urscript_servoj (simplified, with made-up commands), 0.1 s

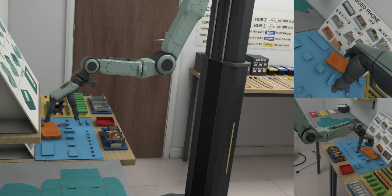R joints 11 17 77 3 -57 -6, 694 -94 71, 0 -1 -100, 99 -11 1, 80, tips 20 -12 148, 20 122 149, 8 52 92, -14 48 80. Torso joints 779. Camera 1319 1510 705, -53 -80 -29, -85 53 9
servoj([0.1987, 0.2970, 1.3489, 0.0562, -0.9972, -0.1011])
rq_move(78)
set_thumb([0.020, -0.012, 0.148])
set_index([0.020, 0.122, 0.149])
set_middle([0.008, 0.052, 0.092])
set_ring([-0.014, 0.048, 0.080])
set_torso([0.779])

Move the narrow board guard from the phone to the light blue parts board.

rq_move(77)
set_thumb([0.020, -0.013, 0.148])
set_index([0.020, 0.125, 0.148])
set_middle([0.008, 0.052, 0.089])
set_ring([-0.014, 0.048, 0.079])
